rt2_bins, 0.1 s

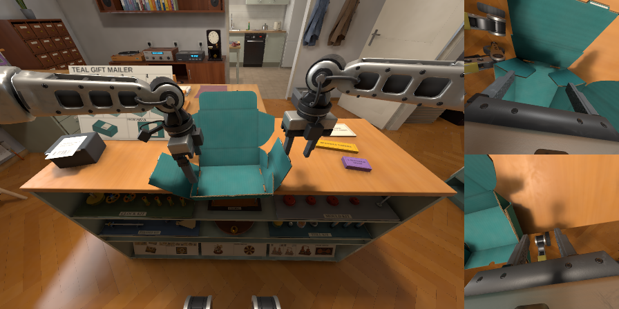R 458 -185 120, 0 0 -100, 4 -100 0, 50. L 446 109 85, 1 -13 -99, 100 4 1, 103. Base. Head 0 42. Camera 122 0 413, 74 0 -67, 0 -100 0

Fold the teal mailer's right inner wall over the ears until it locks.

0 128 128 128 128 128 128 138 128 128 128 128 128 128 14 128 128 128 128 128
